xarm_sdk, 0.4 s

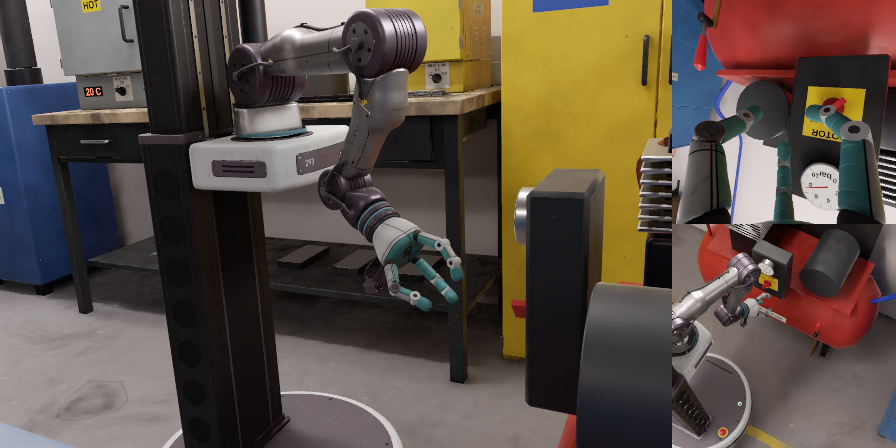R 417 -151 694, 78 -33 -53, 54 78 31, 49, tips 0 -31 123, 27 16 123, -27 16 123. Camera 687 -909 998, -48 84 -25, 88 47 -7
arm.set_servo_cartesian([416.6, -150.6, 694.5, 149.6, 52.2, 120.4])
arm.set_gripper_position(351)
arm.move_thumb(0.0, -31.2, 123.2)
arm.move_index(27.2, 15.7, 123.2)
arm.move_middle(-27.1, 15.7, 123.3)

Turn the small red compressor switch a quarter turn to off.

arm.set_servo_cartesian([441.3, -112.0, 675.8, 122.9, 49.1, 99.6])
arm.set_gripper_position(356)
arm.move_thumb(0.0, -31.2, 123.5)
arm.move_index(27.8, 16.3, 123.3)
arm.move_middle(-27.8, 15.3, 123.3)
